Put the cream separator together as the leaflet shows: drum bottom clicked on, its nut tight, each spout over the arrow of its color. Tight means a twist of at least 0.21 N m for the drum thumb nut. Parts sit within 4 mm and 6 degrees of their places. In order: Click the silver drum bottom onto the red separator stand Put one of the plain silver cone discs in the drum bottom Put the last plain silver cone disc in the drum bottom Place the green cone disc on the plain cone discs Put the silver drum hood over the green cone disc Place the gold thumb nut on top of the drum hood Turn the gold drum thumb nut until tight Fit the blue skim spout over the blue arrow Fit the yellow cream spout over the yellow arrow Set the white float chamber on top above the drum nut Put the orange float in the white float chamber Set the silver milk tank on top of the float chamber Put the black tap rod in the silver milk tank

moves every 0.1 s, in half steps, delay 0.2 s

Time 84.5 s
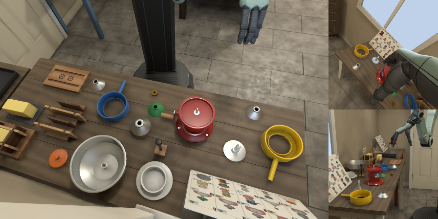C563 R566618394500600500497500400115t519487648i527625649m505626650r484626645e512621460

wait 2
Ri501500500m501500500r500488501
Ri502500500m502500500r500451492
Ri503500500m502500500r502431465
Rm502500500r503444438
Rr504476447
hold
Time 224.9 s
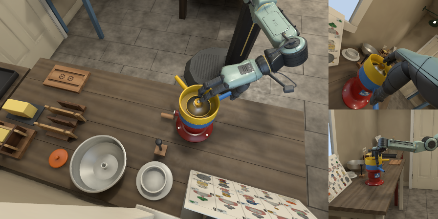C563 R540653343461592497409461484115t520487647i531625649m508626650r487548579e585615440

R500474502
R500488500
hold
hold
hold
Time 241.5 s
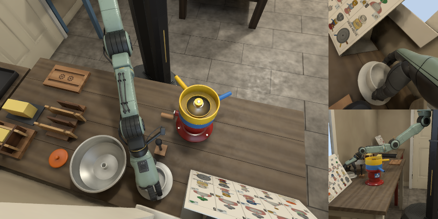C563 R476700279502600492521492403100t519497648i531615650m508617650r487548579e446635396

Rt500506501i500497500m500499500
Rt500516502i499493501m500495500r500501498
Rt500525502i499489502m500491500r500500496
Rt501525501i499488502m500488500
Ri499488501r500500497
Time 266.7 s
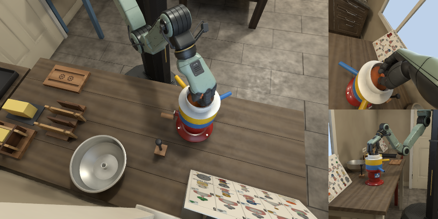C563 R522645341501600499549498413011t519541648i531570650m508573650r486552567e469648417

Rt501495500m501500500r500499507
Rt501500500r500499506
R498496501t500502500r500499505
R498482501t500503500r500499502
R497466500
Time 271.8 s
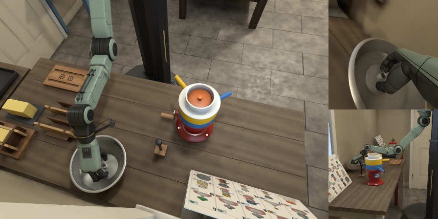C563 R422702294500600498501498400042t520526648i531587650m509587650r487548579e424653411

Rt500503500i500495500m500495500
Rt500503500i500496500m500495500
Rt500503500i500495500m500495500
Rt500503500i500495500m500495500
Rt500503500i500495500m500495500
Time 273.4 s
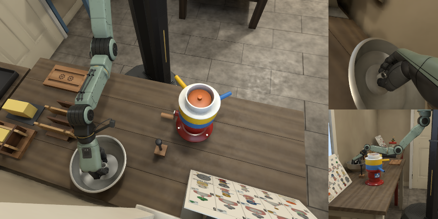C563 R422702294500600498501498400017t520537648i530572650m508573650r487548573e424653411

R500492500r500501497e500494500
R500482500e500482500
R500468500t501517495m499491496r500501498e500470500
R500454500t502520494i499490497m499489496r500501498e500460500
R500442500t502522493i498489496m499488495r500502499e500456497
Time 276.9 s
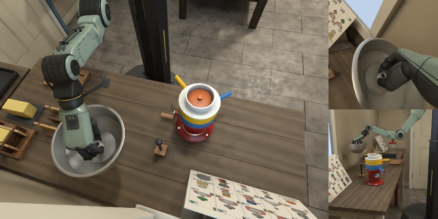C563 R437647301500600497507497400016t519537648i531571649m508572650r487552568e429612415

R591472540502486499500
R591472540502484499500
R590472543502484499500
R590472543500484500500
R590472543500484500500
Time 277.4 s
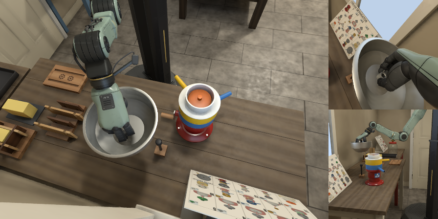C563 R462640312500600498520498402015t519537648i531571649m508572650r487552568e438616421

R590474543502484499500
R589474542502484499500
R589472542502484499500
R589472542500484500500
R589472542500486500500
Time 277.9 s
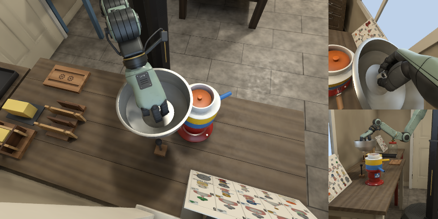C563 R488634324500600498535498406015t519537648i531571649m508572650r487552568e447617424

R589472542502488499500
R588476543502488499500
R585486540500490500500
R574500536500492500500
R550514524
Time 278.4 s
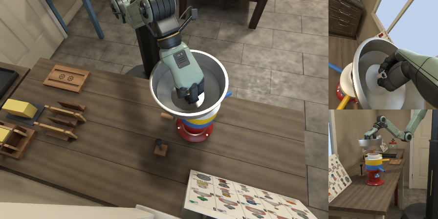C563 R512628335501600498546498411015t519537648i531571649m508572650r487552568e457615426

R523522513500498497500
R507514505500498497500t503523493
hold
hold
hold
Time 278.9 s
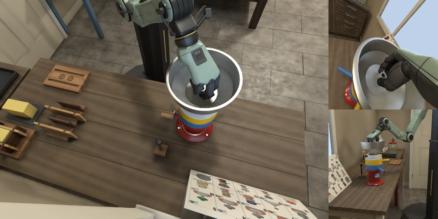C563 R522632340501600498549498413015t519537648i531571649m508572650r487552568e462615429

hold
hold
hold
hold
R498494501
hold
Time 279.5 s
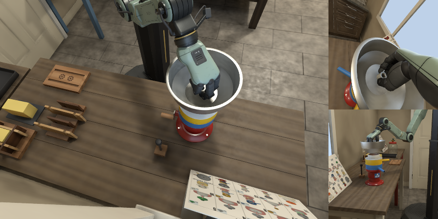C563 R522632340501600498549498413015t519537648i532571649m508572650r487552568e461615429

hold
hold
R501502504497500505500
R502508506495500509500
R501514504495500507500
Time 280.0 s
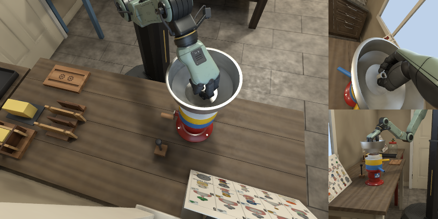C563 R522632340501600498549498413015t519537648i532571649m508572650r487552568e461615429

R501514502
R498514501
R498510501
hold
R500498503
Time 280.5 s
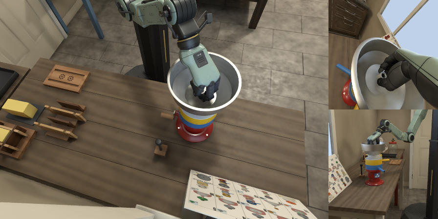C563 R522637340497600495549498413015t520537648i532571649m508572650r487552568e462616431

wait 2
R500498500t502518495i497491497m500491496
Rt501506499i499497499m500497499
Rt500500499i501500500m500501500
Rt500500499i501501500
Rt500500499m500501500
R498500501t500499500i500501500
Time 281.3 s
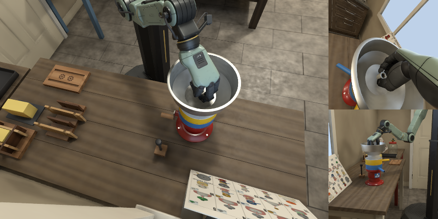C563 R522637340497600495549497413019t520535648i532572650m508573650r487552568e461617432

Rt500498500i500503499m500503499
Rt500494500i500509499m500508499r500499503
Rt500492500i499511500m500511499r500499506
Rt500491501i499511501m500510501r500499506
Rt500495501m500506501r500499506
Rt500498500r500498505
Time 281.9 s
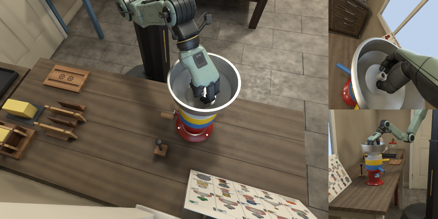C563 R522637340497600495549497413037t519527648i531583649m508584649r487551572e461617432

Rr500498504
Rr500499503
hold
hold
R500496500
R500482500
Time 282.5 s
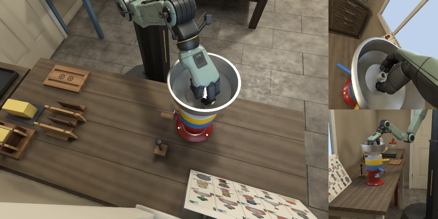C563 R522637340497600495549497413044t519524648i531587650m508588650r487549580e461617432

R500466500
R500446500
R500432500
R500428500
R500428500
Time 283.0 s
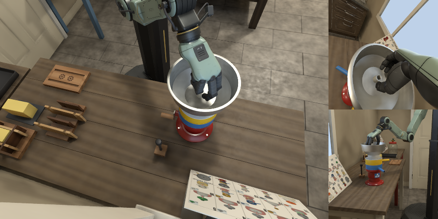C563 R522628340497600495549497413044t519524648i531587650m508588650r487549580e463615430

R496426498
R488428492
R469446476
R445468459502498499500
R428490445503496498500
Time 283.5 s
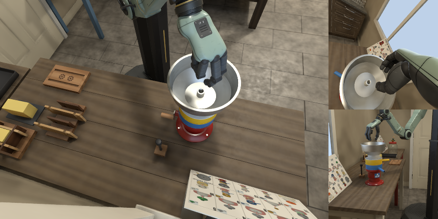C563 R520608339497600495549497413044t519524648i531587650m508588650r487549580e467608422

R419506439502494499500
R419522439500494497500
R424536443500494497500
R433554451500496497500
R442570456500496497500
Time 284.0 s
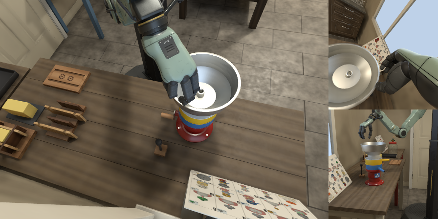C563 R500610323499600497553498415044t519524648i531587650m508588650r487549580e457605413

R451584465
R460592473499498498500
R471596480499498498500
R478598485499498498500
R484602490
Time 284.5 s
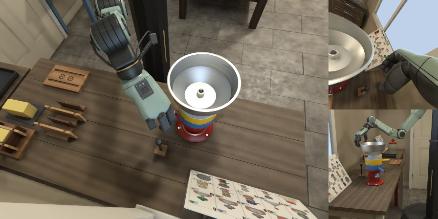C563 R486631313501600498556498417044t519524648i531587650m508588650r487549580e446608413

R488602492
R493600495
R499590498500498500500
R500570500
R500546500497500500500
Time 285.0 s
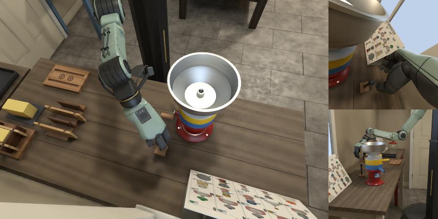C563 R482659310502600498557498418044t519524648i531587650m508588650r487549580e443612417

R501522502
hold
hold
hold
hold
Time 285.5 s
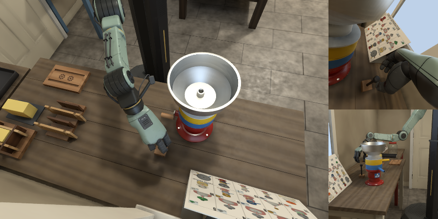C563 R482667310502600497557497418044t519524648i531587650m508588650r487549580e442613418

hold
R500502500
hold
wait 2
R500510500
R500522500
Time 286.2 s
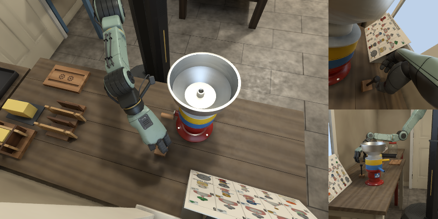C563 R482667310502600497557497418044t519524648i531587650m508588650r487549580e442613418

R500530500
R500532500
R500530500
R500526500
R500514500
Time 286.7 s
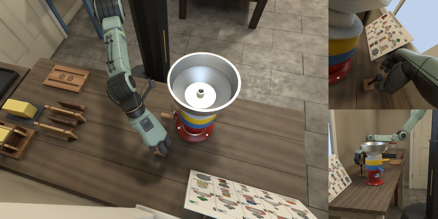C563 R483673310502600498558497418044t519524648i531587650m508588650r487549580e442613417

R498504501
hold
hold
Rt500501500i500498500m500498500
Rt500505500i500495500m500495500
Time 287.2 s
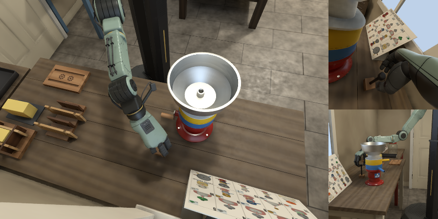C563 R482677310502600497557497418044t519524648i531587650m508588650r487549580e442612417

Rm500495500
Rt500504500i500495500m500495500
Rt500503500i500495500m500495500
Rt500503500i500495500m500494500
Rt500503500i500495500m500494500
Rt500504500i500495500m500494500
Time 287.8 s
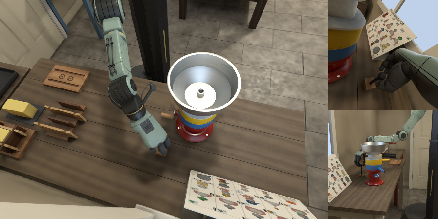C563 R482677310502600497557497418032t519530648i531580650m508580650r487549580e442613417

Rt500504500i500495500m500494500
Rt500504500i500495500m500494500
Rt500499500i500495500m500499499
Rt500501500i500499500m500498499
Rt500508498i499498499m500496498r500500499
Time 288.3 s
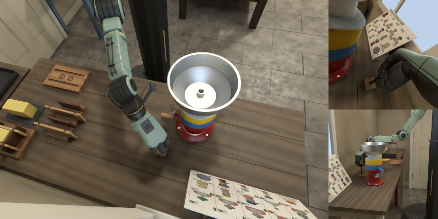C563 R482677310502600497557497418020t520533649i531573650m508572651r487549580e442613417

Rt501514497i499497498m500494498r500500496
Ri499496498
R500496500i499495499r500500496
R500482500m499494498r500500497
R500462500i499494498r500500497
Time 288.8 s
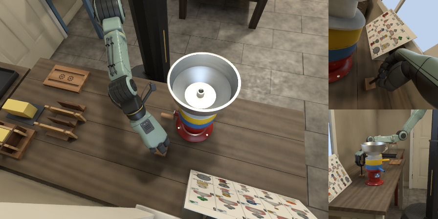C563 R482677310502600497557497418018t520535649i531572650m508571650r487549576e442613417

R500438500r500501497
R500420500t501512497m500494497r500501497
R501404502r500501497
R504394502t501513496i499494498m500493497r500501497
R504390502t501515496i499493498
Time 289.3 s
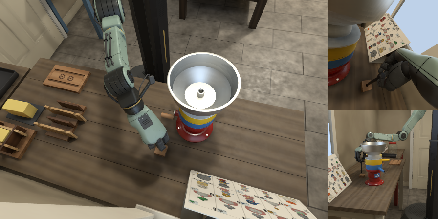C563 R482664310502600497557496418017t520535649i531571650m508571650r487550571e442613418

R505390503t501516496m500492497r500501498
R508390504i498493498r500501499
R511390507
R512390508
R516390510
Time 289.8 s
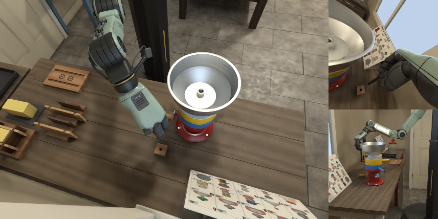C563 R484635311502600497557496418017t520535648i531571650m509571650r487551568e444609413

R518392514
R522392515
R528394519
R534396524
R543404532
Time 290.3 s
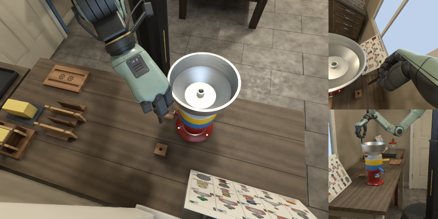C563 R488605314502600497557496418017t520535649i531572650m509571650r487551568e448600405

R552412540
R561428548
R572446555
R580472559
R581500561
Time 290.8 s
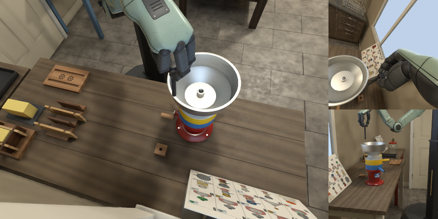C563 R501581324502600497557496418017t520535649i531572650m509571650r487551568e459590400

R567536552
R548568538
R527588522
R513592510
R507574505
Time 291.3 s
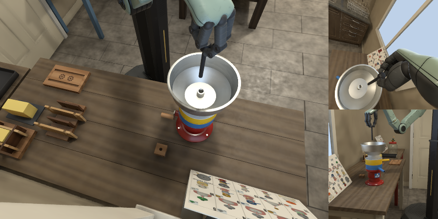C563 R520585338501600497557497418017t520535649i531572650m509571650r487551568e470595409

R502550503
R498524501
R498506501
hold
hold
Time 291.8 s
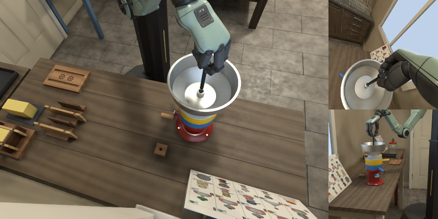C563 R522602340502600497558497418017t520535649i531572650m509571650r487551568e467604417

R500508500
R502516499
R500518500500500503500
R500516500
R500516500500500500500
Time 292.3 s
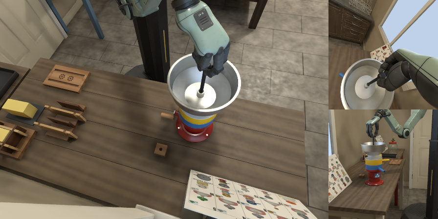C563 R522604340501600497557497418017t520535649i531572650m509571650r487551568e467605418

R500516500
R500516500
R498516501
R498514501
R500512500
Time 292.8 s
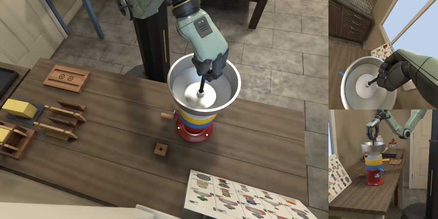C563 R522609340501600497557498418017t520535649i531572650m509571650r487551568e466607420

R500508500
hold
hold
hold
Rt500508498i500496499m499496499
Rt500501500i500499500m500499500
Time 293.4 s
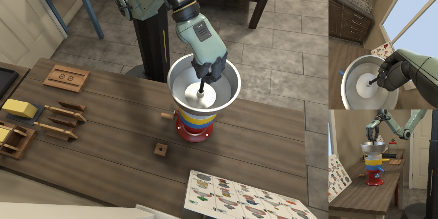C563 R522611340501600497557497418017t520535649i531572650m509571650r487551568e465608421

Rt500499500i500501500m500501500
hold
Rt500499500i499501500m500501500
Ri500501500m500501500
Rt500496500i500506500m500505500r500500501
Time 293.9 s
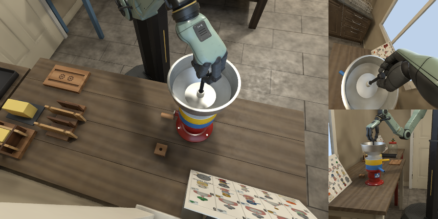C563 R522611340501600497557497418021t520533649i531573650m508573651r487551568e465608421

Rt500493500i500510500m500512499r500498505
Rt500491500i500512500m500513499r500499506
Rt500490500i500511500m500512500r500499507
Rm500507500r500499506
Rt500497500r500499505
Rt500501500r500499503
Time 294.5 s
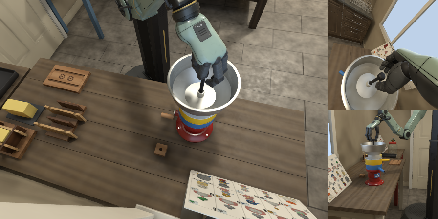C563 R522611340501600497557497418045t519523649i531587650m508587650r487550574e465608421

hold
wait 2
R500492500
R500476500
R498458504
R496442508
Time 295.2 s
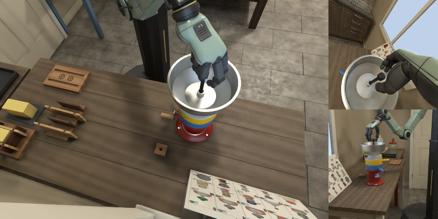C563 R522611340501600497557497418050t519521649i531590650m508591650r487548579e465608420

R485444522
R471460544
R460478560
R457488565
R459496558
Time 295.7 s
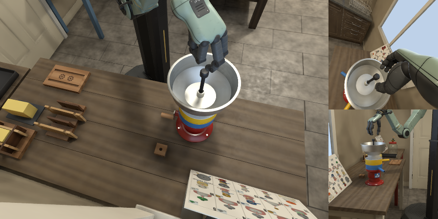C563 R519598345501600497557497418050t519522649i531590650m508591650r487548579e467605418

R471498544
R484500525
R493502511
hold
hold
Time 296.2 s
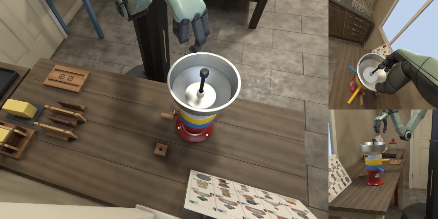C563 R510596358501600497557496418050t519522649i531590650m508591650r487548579e463611423

hold
hold
R500500500
hold
hold
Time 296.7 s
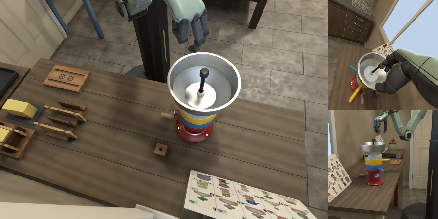C563 R510596359501600497557497418050t519522649i531590650m508591650r487548579e463611423

hold
hold
hold
hold
hold
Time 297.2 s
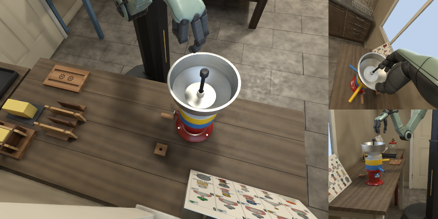C563 R510596359501600497557497418050t519522649i531590650m508591650r487548579e463611423

done
